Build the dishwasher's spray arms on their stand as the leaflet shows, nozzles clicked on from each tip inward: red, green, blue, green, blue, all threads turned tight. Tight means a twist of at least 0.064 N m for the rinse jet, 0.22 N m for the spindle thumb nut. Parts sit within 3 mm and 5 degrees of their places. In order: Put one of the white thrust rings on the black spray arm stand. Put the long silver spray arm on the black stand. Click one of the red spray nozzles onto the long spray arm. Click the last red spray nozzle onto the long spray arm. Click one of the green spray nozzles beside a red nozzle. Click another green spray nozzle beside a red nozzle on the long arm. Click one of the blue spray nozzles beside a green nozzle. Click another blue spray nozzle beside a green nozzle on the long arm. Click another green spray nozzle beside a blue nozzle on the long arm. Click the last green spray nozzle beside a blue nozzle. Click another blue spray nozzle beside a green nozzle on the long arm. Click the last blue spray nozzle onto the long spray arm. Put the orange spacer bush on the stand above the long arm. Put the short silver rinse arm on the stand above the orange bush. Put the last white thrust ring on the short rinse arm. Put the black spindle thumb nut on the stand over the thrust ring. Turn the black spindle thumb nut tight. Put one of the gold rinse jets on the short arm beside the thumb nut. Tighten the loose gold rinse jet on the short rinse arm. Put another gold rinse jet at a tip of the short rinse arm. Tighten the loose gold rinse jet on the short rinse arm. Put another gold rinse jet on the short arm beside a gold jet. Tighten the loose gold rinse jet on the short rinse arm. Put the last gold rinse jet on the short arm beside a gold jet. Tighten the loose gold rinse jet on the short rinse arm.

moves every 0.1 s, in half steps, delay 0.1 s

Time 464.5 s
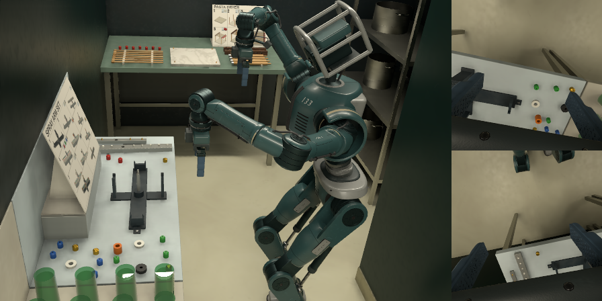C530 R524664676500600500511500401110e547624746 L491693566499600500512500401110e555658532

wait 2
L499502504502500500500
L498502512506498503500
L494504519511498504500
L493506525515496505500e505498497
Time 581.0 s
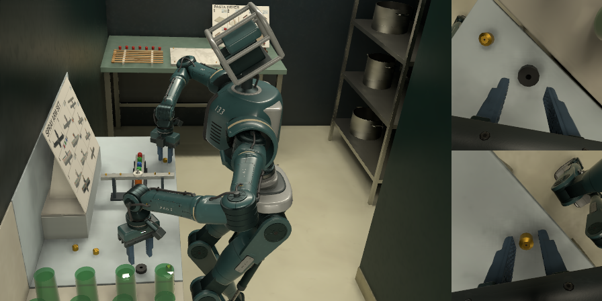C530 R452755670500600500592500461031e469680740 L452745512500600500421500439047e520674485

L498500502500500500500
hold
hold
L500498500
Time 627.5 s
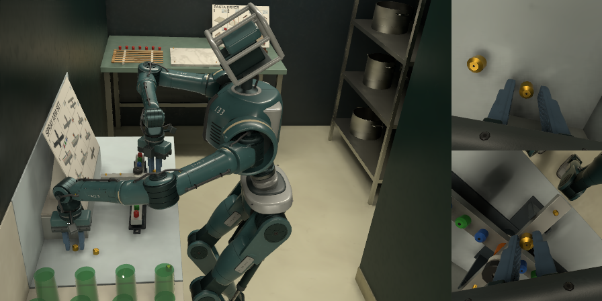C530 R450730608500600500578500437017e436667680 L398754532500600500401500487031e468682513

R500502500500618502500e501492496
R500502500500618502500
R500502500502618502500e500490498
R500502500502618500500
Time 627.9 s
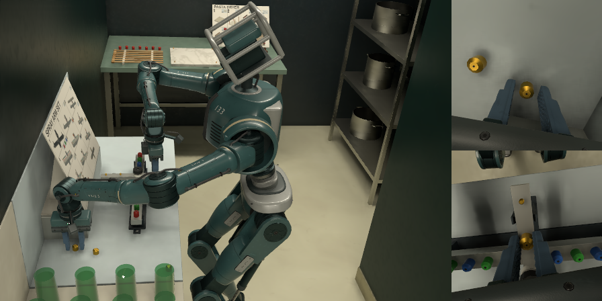C530 R450730608500600500501500400017e436665680 L398754532500600500401500487031e468682513

R500502500500618502500e502490498
R500502500500620502500
R500502500500612502500
R500502500500568500500
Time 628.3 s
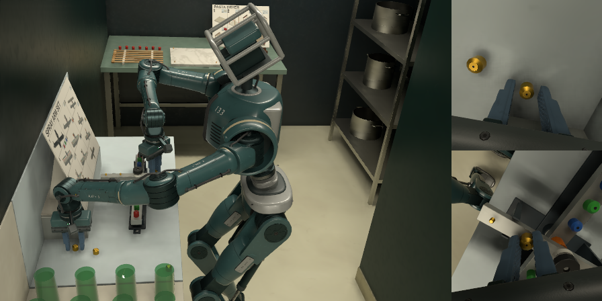C530 R450730608500600501423500436017e436664680 L398754532500600500401500487031e468682513

R500502500500524500500
hold
hold
R500500500500450500510e500498500
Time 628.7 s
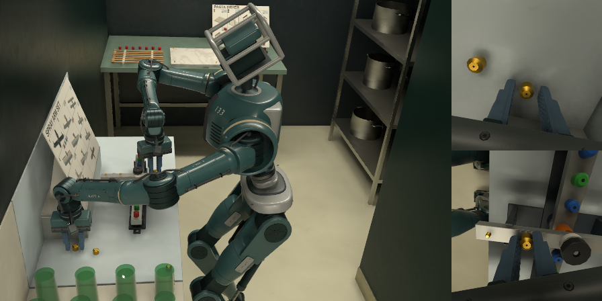C530 R450730608500600500412500453017e436664680 L398754532500600500401500487031e468682513

R500500500500400498508
R500500500500382498500
R500500500500382498500
R500498500500380498500e499502504
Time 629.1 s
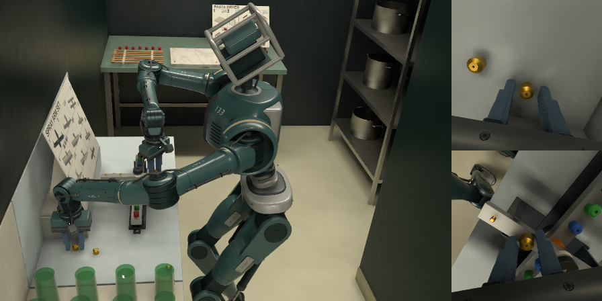C530 R450730608500600501462501407025e436666680 L398754532500600500401500487031e468682513

R500500500498380498500
R500500500498382498500
R500500500500382498500
R500500500500382500500e500500500
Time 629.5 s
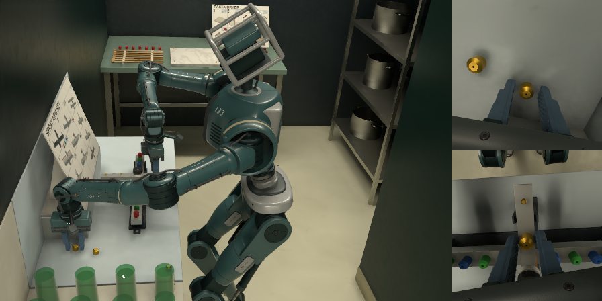C530 R450730608500600500549500413025e436667680 L398754532500600500401500487031e468682513

R500500500500382500500
R500500500500382498500
R498500500500380498500
R500500500498380498500e500502502
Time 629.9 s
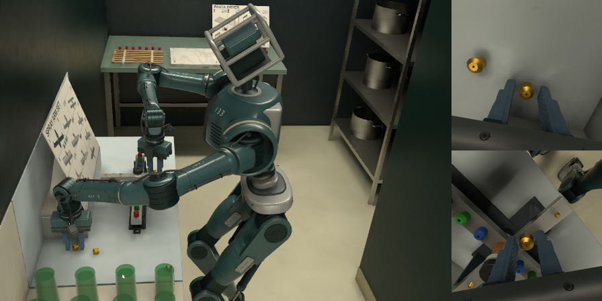C530 R450730608500600501599500483025e436669680 L398754532500600500401500487031e468682513

R500500500498382498500
R500500500500382498500
R500500500500382500500
R500500500500382500500e500500502
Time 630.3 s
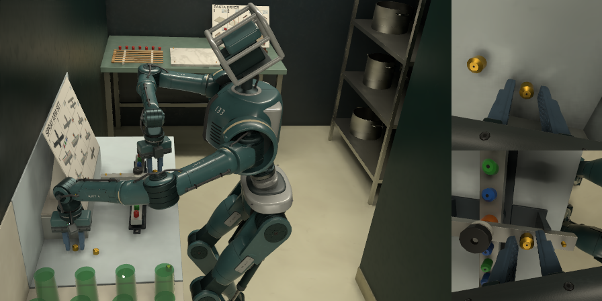C530 R450730608500600501575499566025e436670680 L398754532500600500401500487031e468682513

R500500500500382498500
R500500500500380498500
R500500500498380498500
R500500500498382498500e500502500
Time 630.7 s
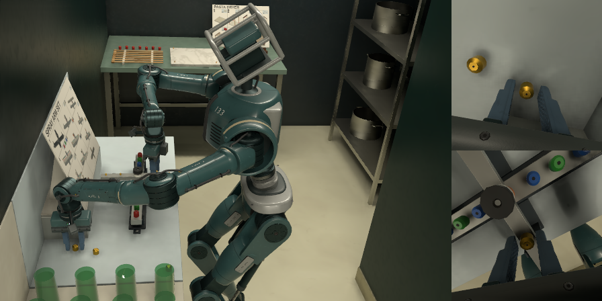C530 R450730608500600501495499600025e436671681 L398754532500600500401500487031e468682513

R500500500500382500500
R500500500500382500500
R500502500498382498500
R500500500498382498500e502498502
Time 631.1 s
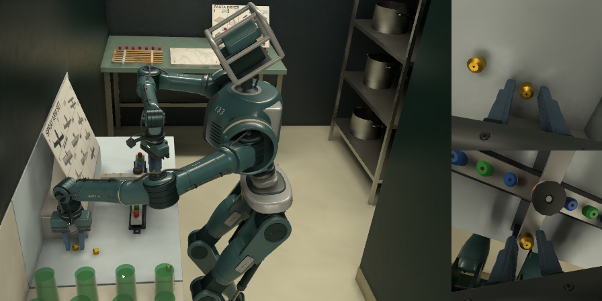C530 R450730608500600501419499559025e436672681 L398754532500600500401500487031e468682513

R500500500500390498500 Le500500500
R500498500500430500500e500498500
R500498500500474500500
hold
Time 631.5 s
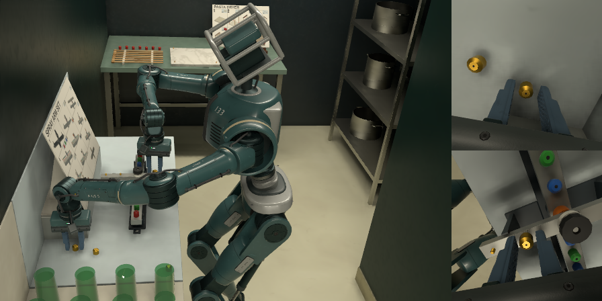C530 R450730608500600501400500499025e436671681 L398754532500600500401500487031e468682513

hold
R500500500500550500487
R500502500500600502500
R500502500500618502500
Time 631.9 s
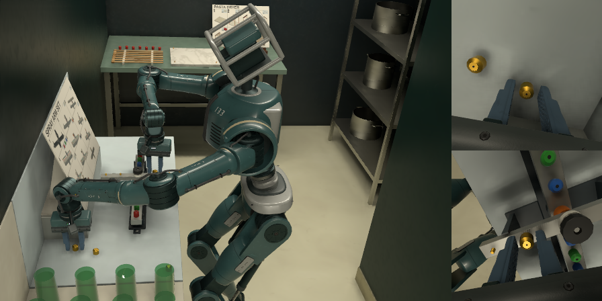C530 R450730608500600501403500523018e436671681 L398754532500600500401500487031e468682513

R500500500500618502500
R500500500502620502500e500490500
R500502500502620502500
R500502500502618502500
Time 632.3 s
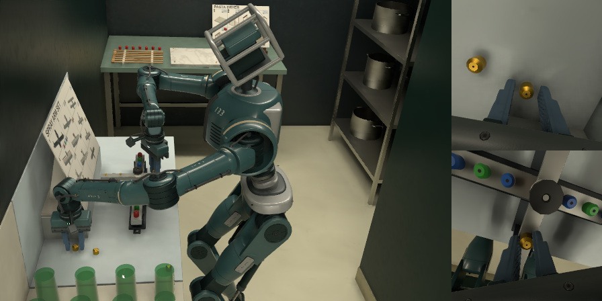C530 R450730608500600501457499590017e436670681 L398754532500600500401500487031e468682513

R500502500500618502500
R500502500500620502500e500494500
R500502500500620500500
R500502500502618500500
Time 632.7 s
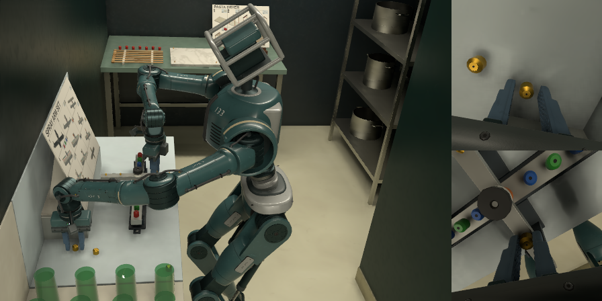C530 R450730608500600500544500590017e436670681 L398754532500600500401500487031e468682513

R500502500502618502500e500492500
R500502500500618502500
R500502500500620502500
R500502500500620500500
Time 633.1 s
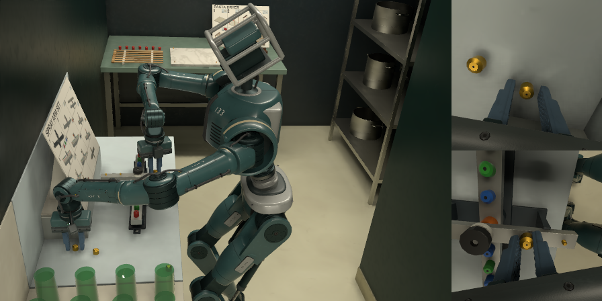C530 R450730608500600500597500522017e436669681 L398754532500600500401500487031e468682513

R500502500502618500500e500490500
R500502500502618502500
R500502500502618502500
R500502500500618502500
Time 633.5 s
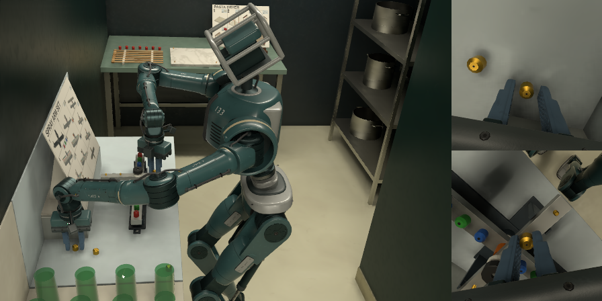C530 R450730608500600501578501438017e436667680 L398754532500600500401500487031e468682513

R500502500500620502500e500494498
R500502500500620502500
R500502500502618502500
R500502500502618502500e500492498
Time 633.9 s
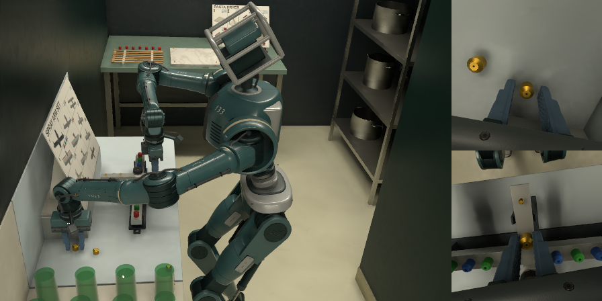C530 R450730608500600500500500400017e436666680 L398754532500600500401500487031e468682513

R500502500500618502500
R500502500500618502500e502488500
R500502500500612502500
R500502500500570500500
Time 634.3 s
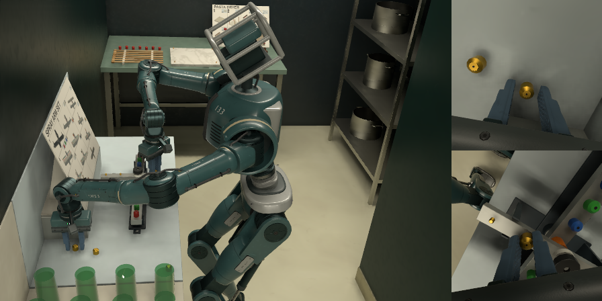C530 R450730608500600501423500436017e436664680 L398754532500600500401500487031e468682513

R500502500500524500500
hold
hold
R500502500500450500510
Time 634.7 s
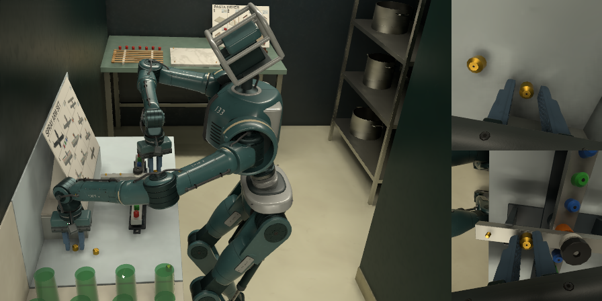C530 R450730608500600501411500454017e436664680 L398754532500600500401500487031e468682513

R500502500500400498508
R500500500500382498500e499502504
R500498500498382498500
R500498500498382498500
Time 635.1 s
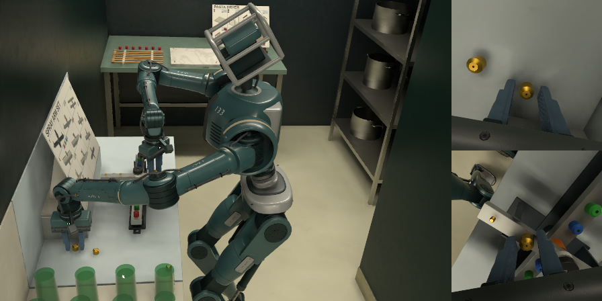C530 R450731608500600501462501408027e436665680 L398754532500600500401500487031e468682513

R500500500500382498500
R500500500500382500500e500502502
R500500498498382500500
R500500500500382498500
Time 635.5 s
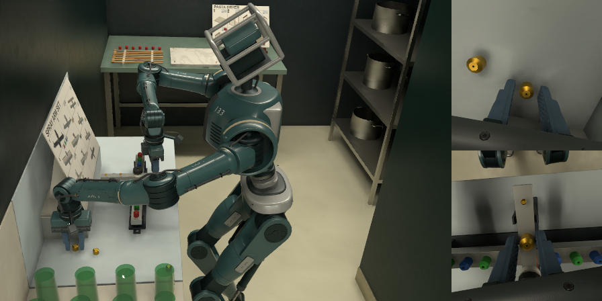C530 R450731608500600500548500412025e436667680 L398754532500600500401500487031e468682513

R500500500500382498500
R498500500500382498500e500500502
R500500500500382498500
R500500500500382498500
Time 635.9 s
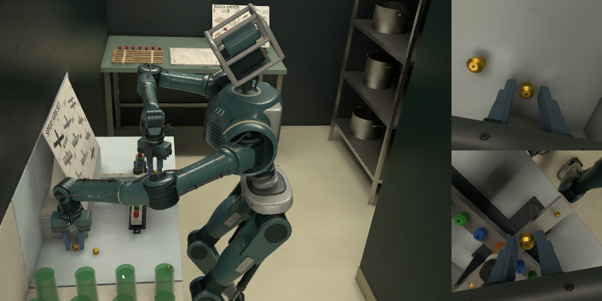C530 R450731608500600501598500482025e436668680 L398754532500600500401500487031e468682513

R500500500498382500500
R500500500498382500500e500502502
R500500500500382498500
R500500500500382498500
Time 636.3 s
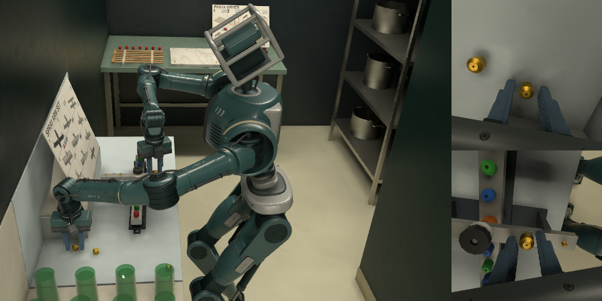C530 R450730608500600500576500565025e436670680 L398754532500600500401500487031e468682513

R500500500500382498500
R500500500500382500500e500498502
R500500500498380500500
R500500500498380498500
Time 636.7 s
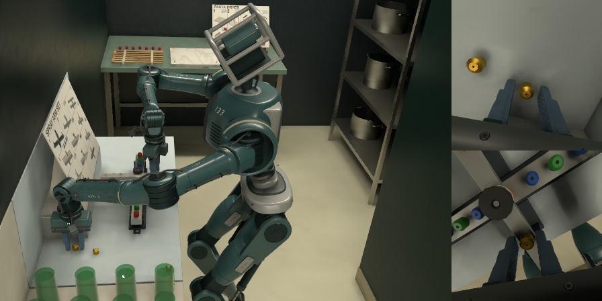C530 R450731608500600501497499600025e436670681 L398754532500600500401500487031e468682513

R500500500500382498500
R500500500500382498500e500498498
R500500500500390498500
R500500500500432500500
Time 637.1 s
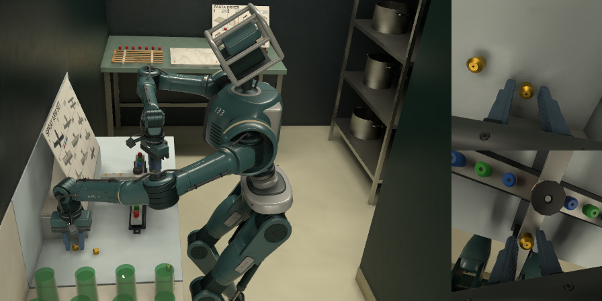C530 R450730608500600501421500561025e436671680 L398754532500600500401500487031e468682513

R500500500498476500500
hold
hold
R500500500502546500488
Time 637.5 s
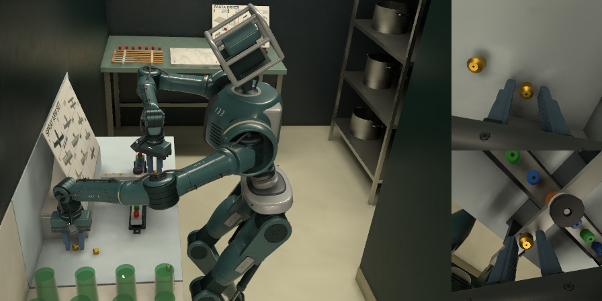C530 R450730608500600500410500544025e436671681 L398754532500600500401500487031e468682513

R500500500502592502500
R500502500500610502500e500494498
R500502500500610502500
R500502500500610502500
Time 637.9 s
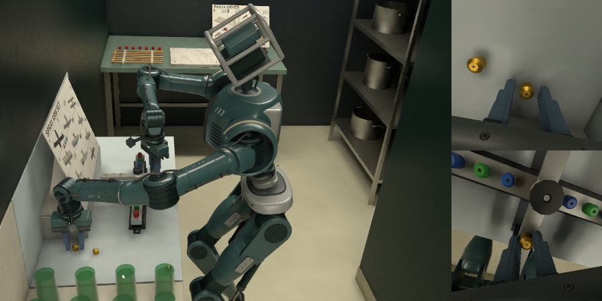C530 R450730608500600500455500589017e436671681 L398754532500600500401500487031e468682513

R500502500502610500495
R500502500502610500500e500492500
R500502500500610502500
R500502500500610502500
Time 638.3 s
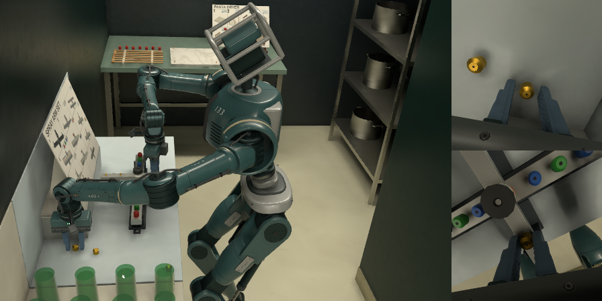C530 R450731608500600501535499594017e436670681 L398754532500600500401500487031e468682513

R500502500502610502500
R500502500502610500500e500492500
R500502500500610502500
R500502500500610502500
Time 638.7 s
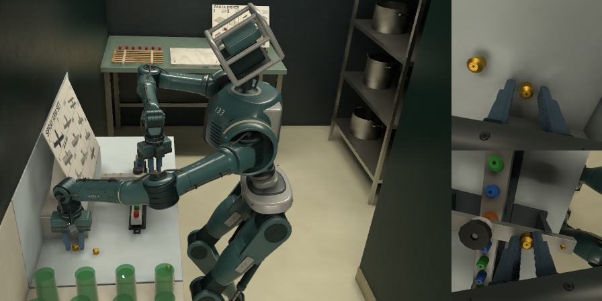C530 R450731608500600501593500537017e436669680 L398754532500600500401500487031e468682513

R500502500500610500500
R500502500500610500500
R500502500502610502500e500488500
R500502500502610502500
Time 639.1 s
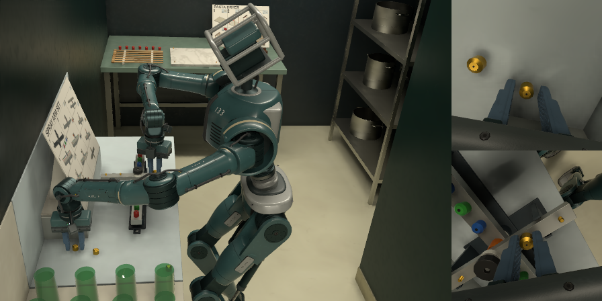C530 R450731608500600500590500457017e436668680 L398754532500600500401500487031e468682513

R500502500502610502500
R500502500500610502500
R500502500500610502500e500496500
R500502500500610500500
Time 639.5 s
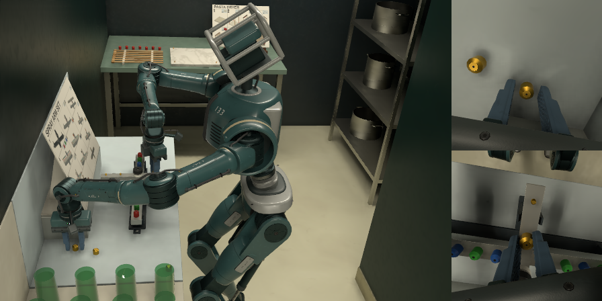C530 R450731608500600501529501404018e436667680 L398754532500600500401500487031e468682513

R500500500500604500500e502490500
R500500500500566502500
hold
R500500500500504500500
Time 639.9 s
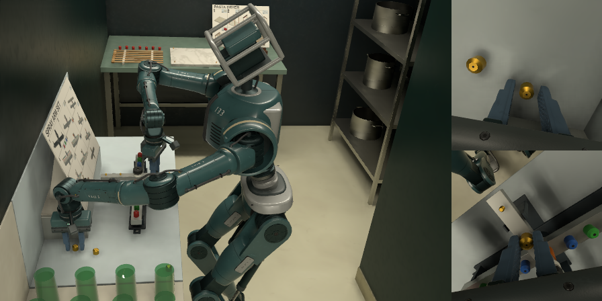C530 R450731608500600501471500404017e436665680 L398754532500600500401500487031e468682513

hold
R500500500500508500500
R500500500500544500500
R500500500500582500500
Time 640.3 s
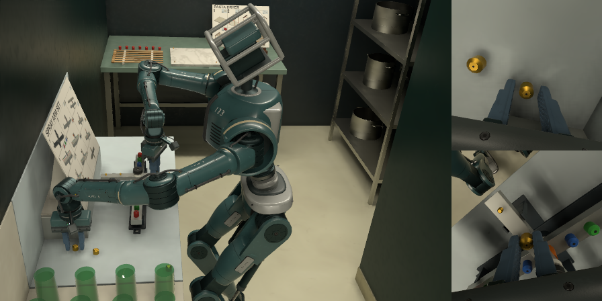C530 R450731608500600500464500407017e436666680 L398754532500600500401500487031e468682513

R500500500500600500500
R500500500502598502500
R500500500502562502500
R500500500500522500500
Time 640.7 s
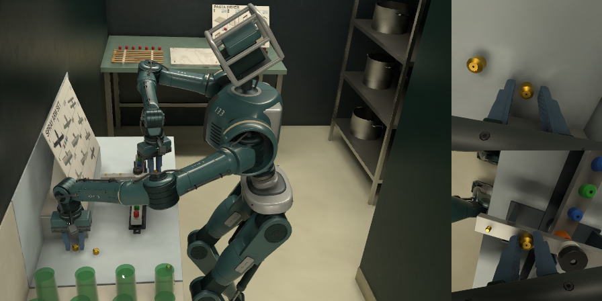C530 R450731608500600501413500450017e436665680 L398754532500600500401500487031e468682513

hold
hold
R500500500500500500527 L500500500500500500469
hold
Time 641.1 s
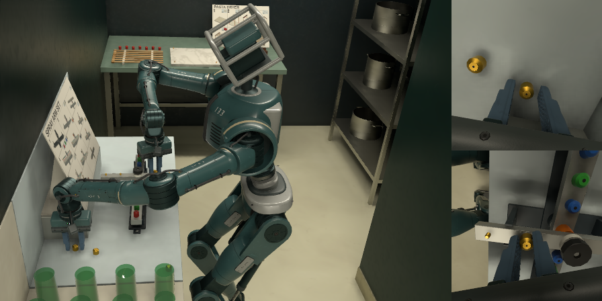C530 R450731608500600501412500453017e436665680 L398754532500600500401500487031e468682513

hold
hold
hold
hold
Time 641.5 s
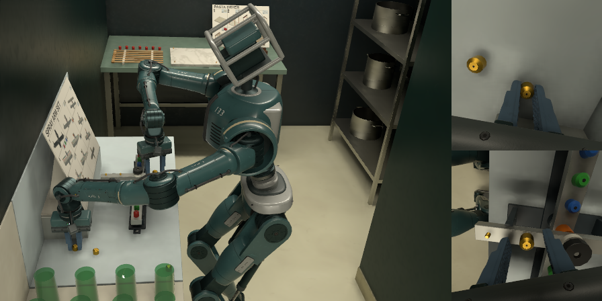C530 R450731608500600501412500453044e436665680 L398754532500600500401500487017e468682513

R500488502 L502484500500496500500
R501468504500496500500e504476503 L506454501500492500500
R503454527502482502500 L513432505500474500500
R504452562504464503500 L523430509500446500500
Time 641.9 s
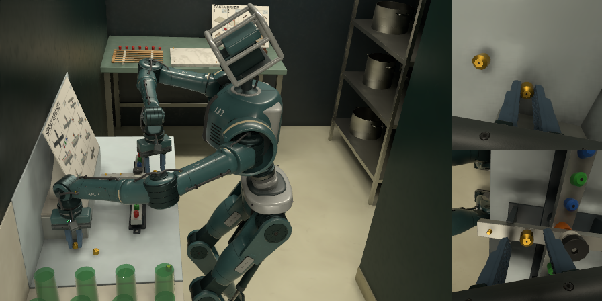C530 R450726609500600501413500451044e437661682 L399748532500600500402500482017e470678510

R501456590504446503500 L528442514498428500500
R495460599504432503500 L531452516498424500500e518472483
R489466598506426503500 L531462520500424498500e517472485
R484472591505426505500 L530468522500422498500
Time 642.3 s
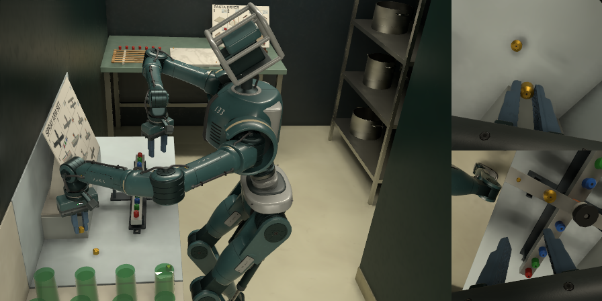C530 R450717628496600502442499419044e442658703 L405736536499600500424499435017e474672506

R479476586503424505500 L528472524500422500500
R478478583503424505500 L527474528500422500500
R476478581501424506500 L525476529500422500500
R472478580501424506500 L522480531500422498500e502482500
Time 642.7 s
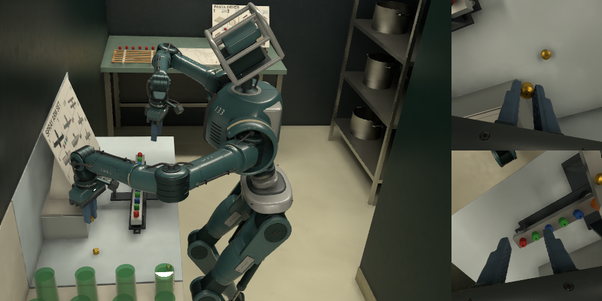C530 R445711647490600500495499400044e453661724 L411730541499600500473500404017e477669504

R468480581501426506500 L520482532500424498500
R465480583499424504500 L518482534500424500500
R458480590497426504500 L515484536498422500500
R449480596497430506500 L515486538498422500500
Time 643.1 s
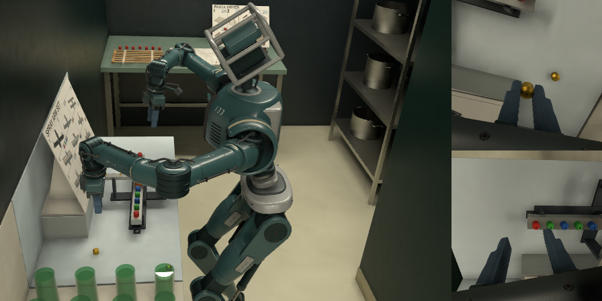C530 R438707665488599492549499413044e470667740 L416726548500600500530500405017e476666505

R450486590497444504500 L512488541500422500500e489486512
R458496569500466502500 L510488543500422500500e487484516
R471502541 L508488544500422500500e482486521
R486502518502496500500 L505490548500424500500e482488521
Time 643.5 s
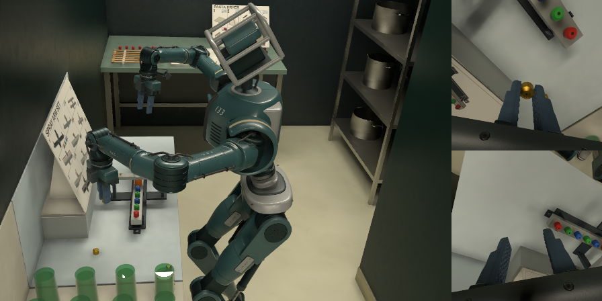C530 R428704682489598486575499434044e480670746 L418723558500600500578500437017e473663508

R497500504 L502490553500424500500e476488528
L499490559500422500500e473488533
L492490570500430500500e467488544
L485490587500446500500e457488561
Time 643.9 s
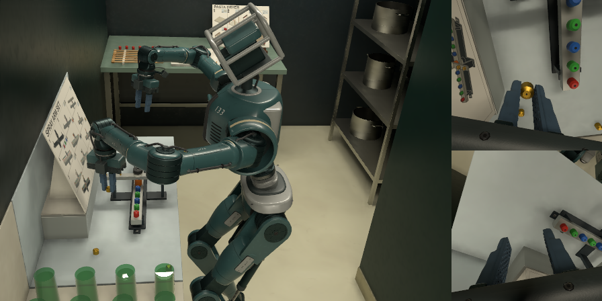C530 R428705683489599487576500435044e480670746 L418721570500600500599500490017e467661516

L476492603500466500500e450492580
L465496613e446498597
L461502606e454504599
L465506585
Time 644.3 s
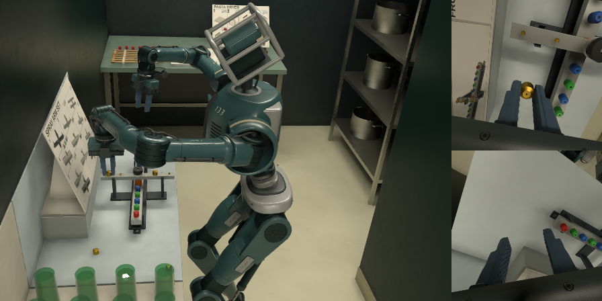C530 R428705683489599487576500435044e480670746 L412719593501600500599499510017e456660536

L475508552502500502500
L488504522
hold
L500500500500500500500
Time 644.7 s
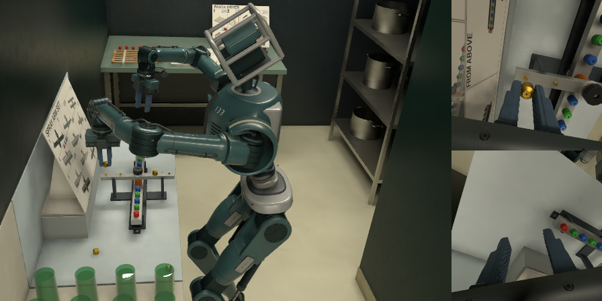C530 R428705683489599487576500435044e480670746 L408721602500600500599500511017e454661543

L500500498
hold
hold
L501516496500500502500
L499532494501500504500
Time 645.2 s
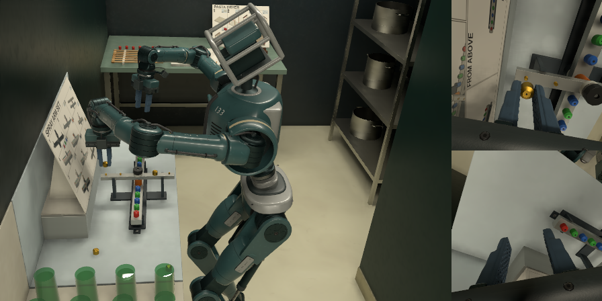C530 R428705683489599487576500435044e480670746 L408722602499600500599501511017e454662543

L499534496
L498528498
L500520500
L500512500
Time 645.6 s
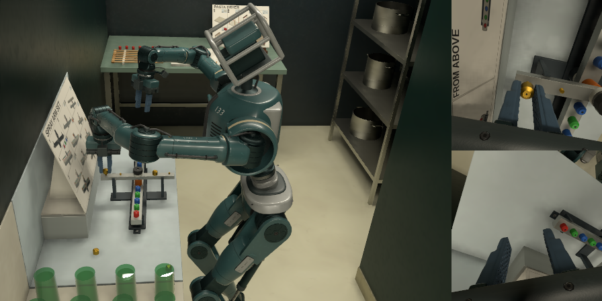C530 R428705683489599487576500435044e480670746 L408728601498600501599502511017e454665541

L500510500
L500512500
L500508498
L500506498
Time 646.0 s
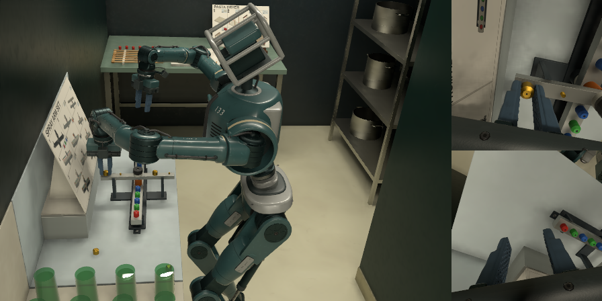C530 R428705683489599487576500435044e480670746 L408729602498600501599502511017e453666542

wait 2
L500506498500546500505e500500498
L500506498500592502500
L500506498500610502500
L500506498500614500500e501508496
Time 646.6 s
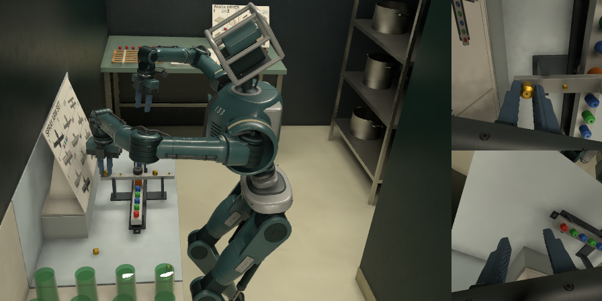C530 R428705683489599487576500435044e480670746 L408729602497600502595503468017e454667541

L500506498500614500500
L500506498500612500500
L500506498500614500500
L500506498500614500500e500508500
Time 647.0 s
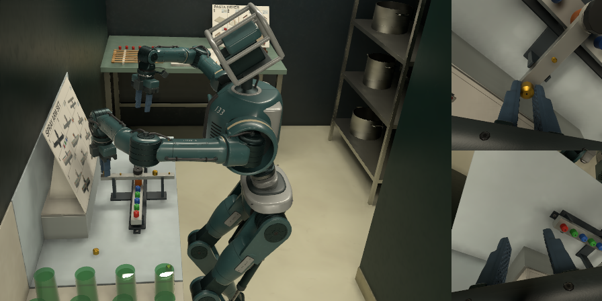C530 R428705683489599487576500435044e480670746 L408729602499600503539503408017e453669541

L500506498500614502500
L500506498500614502500
L500506498500612500500e500504502
L500506498500612500500
